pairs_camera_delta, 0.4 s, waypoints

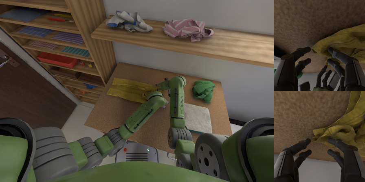R 210 -40 843, -14 4 99, -96 23 -14, 46, tips 18 -31 147, 18 31 147, -18 31 147, -18 -31 147. L 183 77 769, 32 12 94, -78 -52 33, 47, tips 19 31 147, 18 -31 147, -18 -31 147, -18 31 147. Base. Head 0 57. Camera 1519, 0 -54 -84

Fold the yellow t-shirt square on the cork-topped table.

R: position x=+0 y=+2 z=+3 rotation rx=+0.1 ry=+0.1 rz=+0.0 grip=-6 thumb thumb_x=+0 thumb_y=+3 thumb_z=+0 index index_x=+0 index_y=-4 index_z=-1 middle middle_x=+0 middle_y=-4 middle_z=-1 ring ring_x=+0 ring_y=+4 ring_z=+0 | L: position x=+0 y=+2 z=+2 rotation rx=+0.1 ry=+0.1 rz=-0.1 grip=-7 thumb thumb_x=+0 thumb_y=-3 thumb_z=+0 index index_x=+0 index_y=+5 index_z=-1 middle middle_x=+0 middle_y=+4 middle_z=-1 ring ring_x=+0 ring_y=-5 ring_z=+0 | base forward=+0 left=+0 turn_left=+0.0
